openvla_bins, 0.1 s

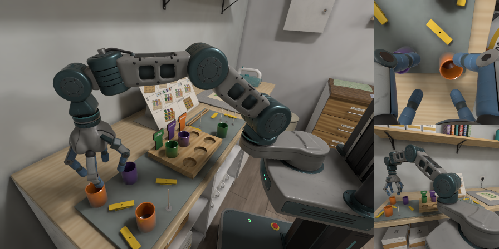R -248 130 529, -3 85 52, -98 9 -20, 80, tips 0 -49 157, 49 0 157, 0 50 158, -49 0 158. Camera 520, 5 -85 -52

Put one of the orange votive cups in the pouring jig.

124 135 127 128 128 128 127 128 128 128 128 128 128 128 128 128 128 128 128
